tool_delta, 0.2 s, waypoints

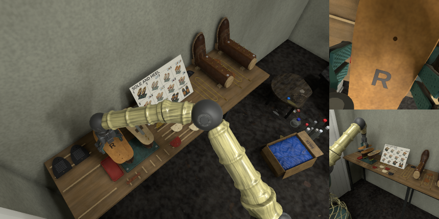R -317 1087 482, -1 100 -1, 77 1 64, 100. Base. Camera 1299, -2 84 54, 100 3 0

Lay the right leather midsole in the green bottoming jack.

R505552498500500500492 B500500500
